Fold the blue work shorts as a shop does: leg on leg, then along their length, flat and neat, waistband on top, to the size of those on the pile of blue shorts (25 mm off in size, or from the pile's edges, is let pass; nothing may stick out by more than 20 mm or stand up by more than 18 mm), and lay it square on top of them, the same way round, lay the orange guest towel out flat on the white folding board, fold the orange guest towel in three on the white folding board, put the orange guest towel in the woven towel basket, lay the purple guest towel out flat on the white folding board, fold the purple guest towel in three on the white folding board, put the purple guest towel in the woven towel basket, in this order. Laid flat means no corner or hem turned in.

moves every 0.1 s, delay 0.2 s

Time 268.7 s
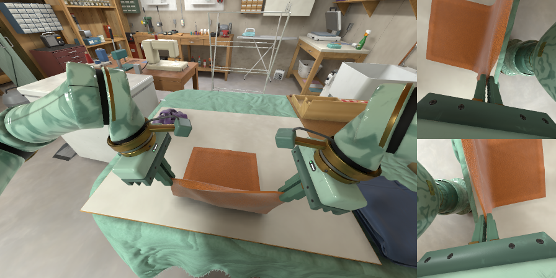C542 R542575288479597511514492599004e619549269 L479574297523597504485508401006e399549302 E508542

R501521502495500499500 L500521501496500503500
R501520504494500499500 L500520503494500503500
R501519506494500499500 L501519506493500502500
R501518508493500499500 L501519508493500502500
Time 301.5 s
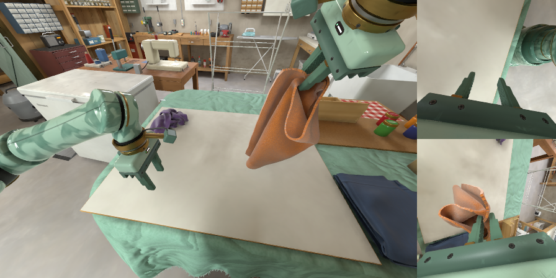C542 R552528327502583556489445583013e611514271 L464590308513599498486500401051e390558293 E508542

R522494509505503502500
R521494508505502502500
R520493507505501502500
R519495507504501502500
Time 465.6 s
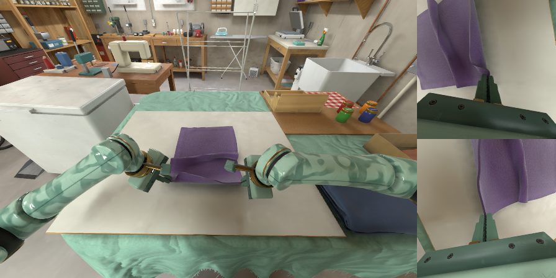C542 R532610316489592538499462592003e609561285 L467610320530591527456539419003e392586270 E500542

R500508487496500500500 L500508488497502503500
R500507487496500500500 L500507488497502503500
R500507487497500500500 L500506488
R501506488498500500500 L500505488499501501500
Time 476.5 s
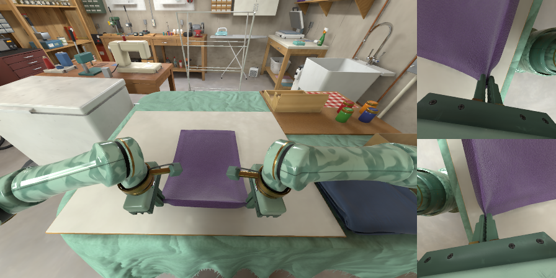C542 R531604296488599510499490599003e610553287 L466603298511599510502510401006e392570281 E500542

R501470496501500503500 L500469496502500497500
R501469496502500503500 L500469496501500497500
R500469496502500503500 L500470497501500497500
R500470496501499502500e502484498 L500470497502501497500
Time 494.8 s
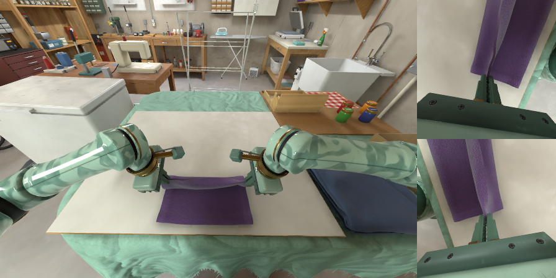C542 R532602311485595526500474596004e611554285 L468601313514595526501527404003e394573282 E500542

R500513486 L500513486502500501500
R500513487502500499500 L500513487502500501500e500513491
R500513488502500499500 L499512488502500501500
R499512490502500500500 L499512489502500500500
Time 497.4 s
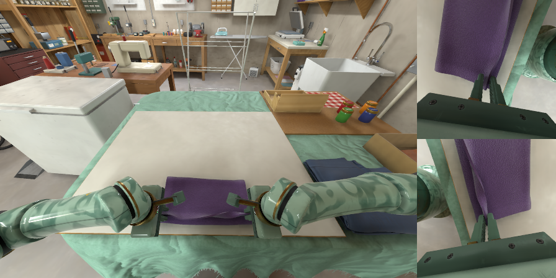C542 R532618294489596527499473596007e610566283 L467617295510596527501527404014e392584272 E500542

R501499496497500500500 L500499496498500500500
R500499494496500500500 L500499494496500500500
R500499492496500500500 L500499493495500500500
R500498491495500500500 L500498491496500500500
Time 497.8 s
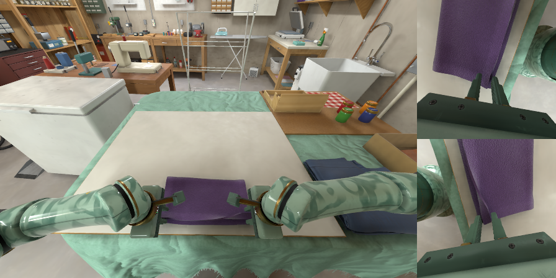C542 R532618293489597523499476597022e610565283 L467617293510597524501524403022e392583272 E500542

R500498491495500500500 L500498491496500500500
R500498491496500500500 L500498492495500500500
R500498493496500500500 L500498493495500500500
R500497495496500500505 L500497495496500500505
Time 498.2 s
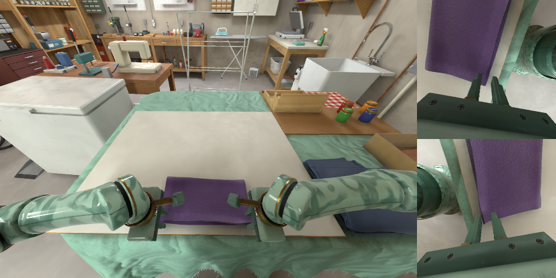C542 R532617289489598517499483599022e610564283 L467617290510598517501517401022e392581273 E500542

R500495497496500499500 L500495497497500500500
R500493499497500499506 L501492499497500501506
R499490500498500499500 L501490500497500501500
R500488499498500499506 L500488500498500500505e502492507
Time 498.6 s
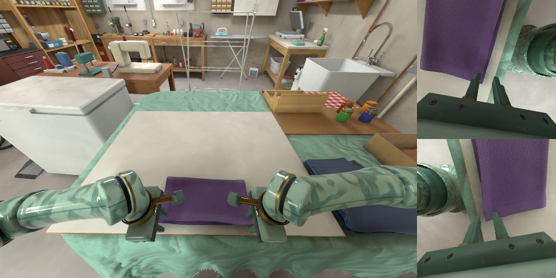C542 R532616287489599512499488599027e610562284 L467615288510599512501512401027e392579275 E500542

R499486500498500500500 L500487500498500500500e502491508
R499486500497500500505 L501487500498500501506e503489510
R499489501497500499500 L501488501498500501500
R499491501498500499505 L501490502498500500504
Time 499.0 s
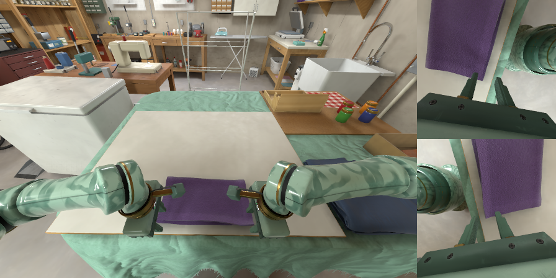C542 R532610287490599508499492600044e609558286 L468609288509599508501508400044e393575279 E500542

R497492502500500500500 L502492503499500500500
R496493503502500501504 L504493503501500501505
R494494504502500501500 L506494503502500501500
R491494504502500501505 L508494505502500500504
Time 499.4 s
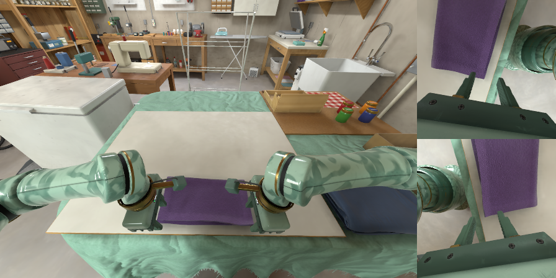C542 R531606288491599506499494600053e608554288 L469606289508599506501506400053e394571283 E500542

R489495505502500502500 L509495506502500500500
R489496506502500502504 L510496506502500501505
R488496506 L511496506
R489497505501500501500 L510497505501500500500
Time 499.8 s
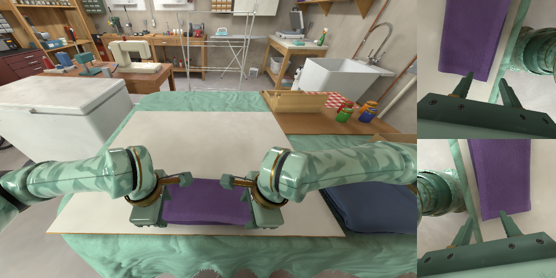C542 R527604291488599509499491600062e605553290 L472603292507599509501509400062e398569287 E500542

R493499502 L506499503501500500500
hold
hold
hold
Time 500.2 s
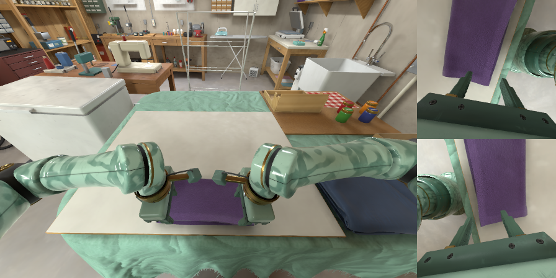C542 R523603292487599510499489599062e602553293 L476603294507599510501510401062e402567290 E500542

R500499500
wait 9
R500502500 L501501500
R499505500 L502504500500500501500
R498507500 L503507500
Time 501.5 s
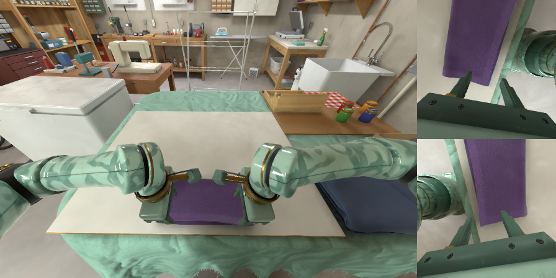C542 R523603293487599510499489599062e602553293 L475603293507599510501510401062e402567290 E500542

R497508500501500500503 L504508501501500501500
R496510500501500499500 L504510501501499502500e507510500
R496512500 L504512501501499502503
R497514501 L505515500500500502500
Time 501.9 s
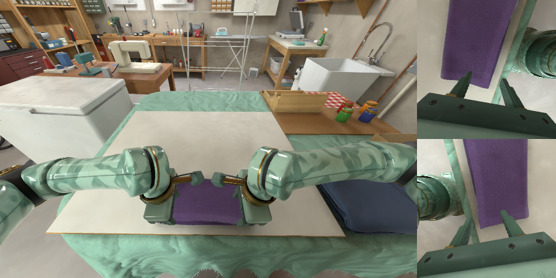C542 R522606293487599511499489599065e601555293 L477605294505599511501511401062e404569290 E500542

R498516501501500500500 L504516500500500503500
R498517500 L502517500
R499517500 L501516500501500502500
R500515500501500499500 L500515499
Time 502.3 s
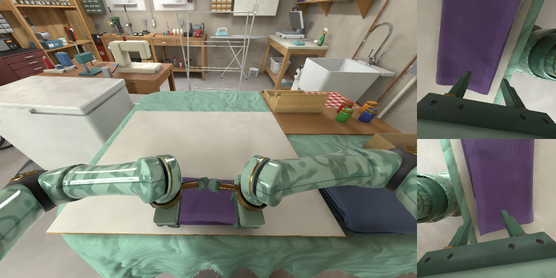C542 R521612293489599511499489599065e599560292 L479611294502599511501511401065e408574290 E500542

R500513500 L500514500
R500511499500500500500 L500512500
R500509499 L500509499e500512492
R500507500 L500507499
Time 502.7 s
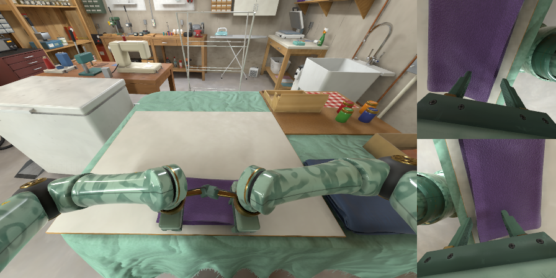C542 R520620293489599512499488599065e598565291 L479619294499599512501512401065e408579287 E500542

R500505500 L500505499
R500503500 L500503499
hold
hold
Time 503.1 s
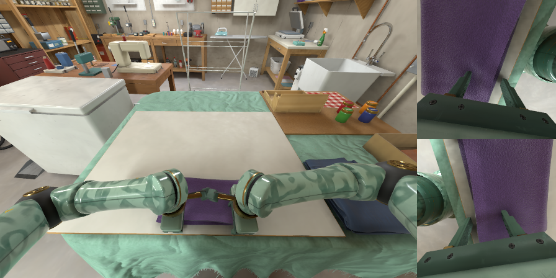C542 R520623293489599512499488599065e598567290 L479622295500599512501512401065e408583285 E500542

R500502501500500500496 L500502500500500500495
R500502501501500500491 L500502501500500500490
R500502501 L500502501500500500500
R500502501501500500495 L500501501501500500495
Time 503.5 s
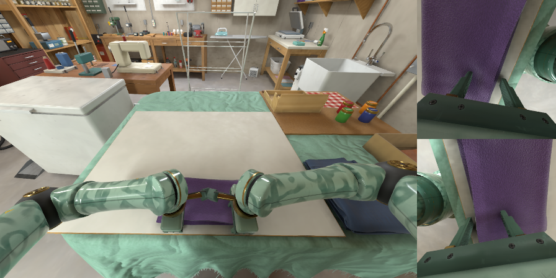C542 R520623294489599512499487599056e598567290 L479623295500599513501513401056e408583285 E500542

R500502502501500500500
R500502501502500500492 L500502500501500500492
R500502502 L500501501
R500502501501500500495 L500501501501500500495
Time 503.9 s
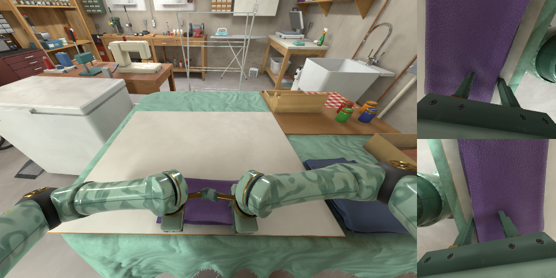C542 R520623294489598514499486599052e598567290 L479623296500599515501515401052e408583285 E500542

R500502501502500500500 L500502501501500500500
R500501501502500500494 L500502500501500500495
R500502502502500500500 L500501501502500500500
R500501501502500500495 L500501501502500500494
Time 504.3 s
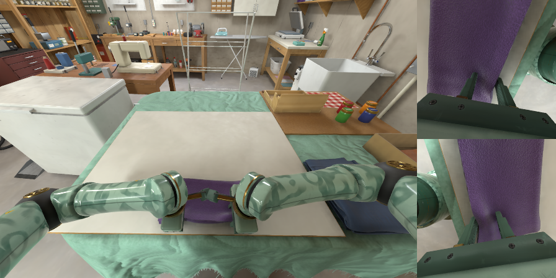C542 R520623295489598518499482598035e598567290 L479623296500598518501518402036e408583285 E500542

R500502501502500500500 L500501501502500500500
R500502500502500501493 L500501501502500500494
R500502501503500501500 L500502501503500500500
R500502500503500500494 L500501501504500500494
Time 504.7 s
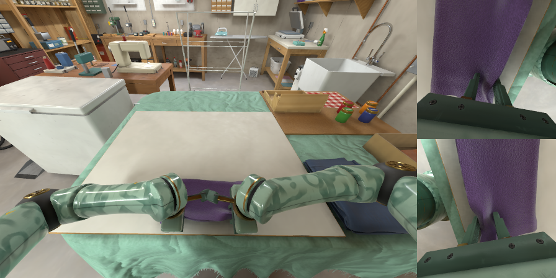C542 R520623296489597522499478598026e598568290 L479622297500598522501522402026e408584284 E500542

R500502500504500500500 L500501501504500501500
R500501500504500500490 L500501501504500501490
L500501501503500500500
R501501500500500500492 L499501500501500500492
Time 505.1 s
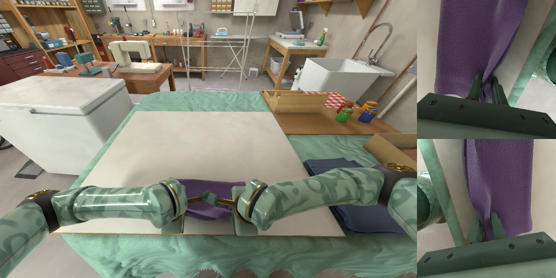C542 R520623297488595528499472596016e598569290 L479622298499596528501528404016e408584284 E500542

R501501500500500500492 L500500500500500500492
R501500500500501500493 L500501500499500500494
R501500500499501499493 L500501500499500500494
R501501500499500499493 L500502500500500500495
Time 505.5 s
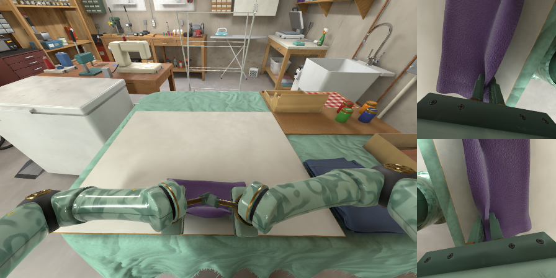C542 R520623297488595530499470595014e598569290 L479622298500596530501530404011e408584284 E500542

R501501500500500500500
hold
hold
hold
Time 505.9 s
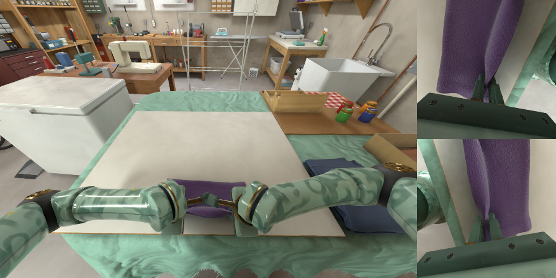C542 R520622297489595529499471596013e598569290 L479622298500595530501530405011e408584284 E500542

R501497501 L500497501
R501492502500501500500 L500493501500501500500
R500489504500502500500 L500490502
R500487503e498494504 L499487502500501501500
R500486503e498492504 L499485503500502501500
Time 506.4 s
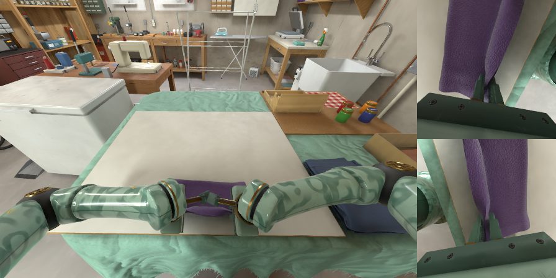C542 R520621297489595529499471596013e598567290 L479620298500595530501530405009e408583285 E500542

R500484504500502500500e498489505 L500484504
R500483503 L500483505500501500500
R500483503501501499500 L500482505500501500500
R501480504501503499500 L501480506501503500500e500487506
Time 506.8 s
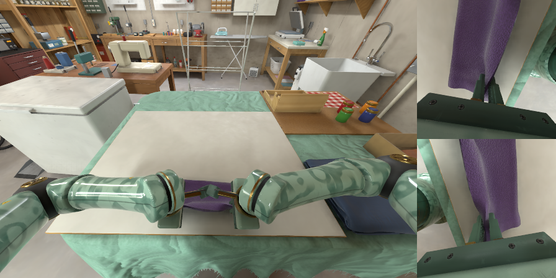C542 R520614299489595529502471596012e598563292 L479614299500596530499530404009e409577289 E500542

R501478505501504500500 L501478507501504500500e500487506
R500476505502504500500 L501476509502504500500
R501474505502505500500 L501474511502504500500
R501473506502505500500 L501473513502505500500
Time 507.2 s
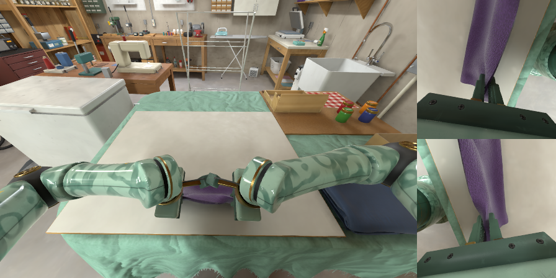C542 R520607300491595530504470595012e597556294 L479607302501595530496530405009e409571292 E500542

R501473506502505500500 L501473514502505500500
R502474506502505499500 L502473515502505500500e501486505
R502477506502504499500 L502476514502504500500e502490504
R501486503501503500500 L501486508e501494503
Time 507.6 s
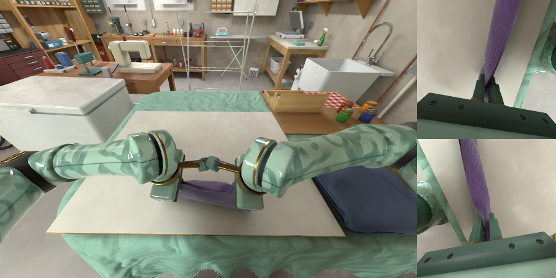C542 R521594303493594534512467594012e596545297 L480593308504594533488533406009e409562295 E500542

L501495502501501500500e500498501
R500499500 L500499500e499500500
L500500500500500500500
hold
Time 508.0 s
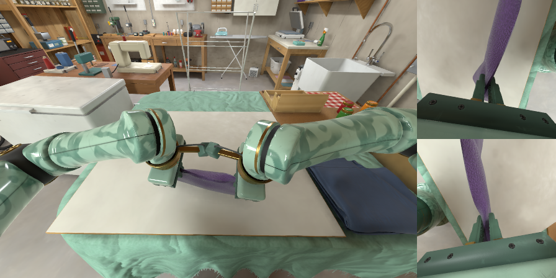C542 R521588305495593535515466593012e595539297 L481587312505594534485534407009e409559297 E500542

hold
hold
hold
hold
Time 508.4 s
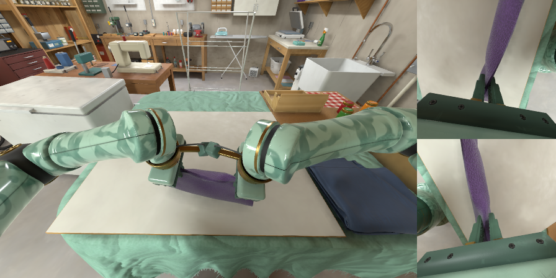C542 R521588305495593535515466593012e595539297 L481587312506594534485534407009e409559297 E500542

hold
hold
hold
hold
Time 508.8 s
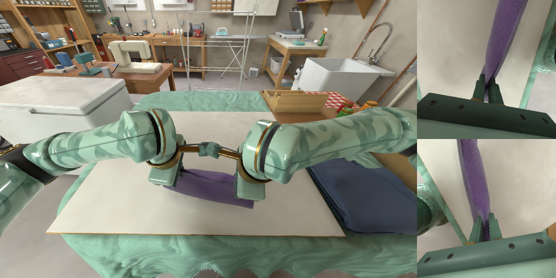C542 R521588305495593535515466593012e595539297 L481587312506594534485534407009e409559297 E500542

hold
hold
hold
hold
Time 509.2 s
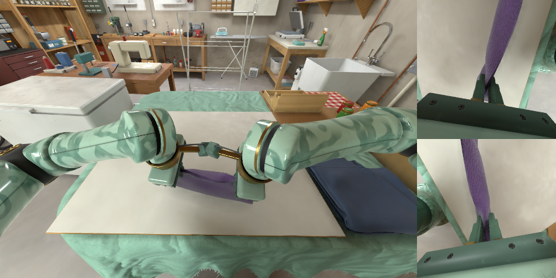C542 R521588305495593535515466593012e595539297 L481587312506594534485534407009e409559297 E500542

hold
hold
hold
hold
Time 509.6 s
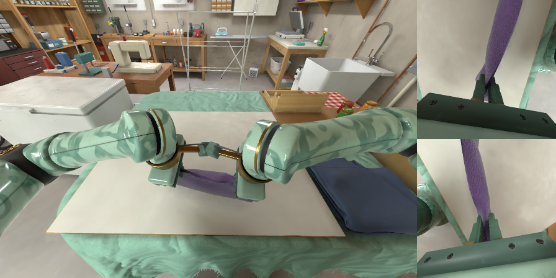C542 R521588305495593535515466593012e595539297 L481587312505594534485534407009e409559297 E500542

hold
hold
hold
hold
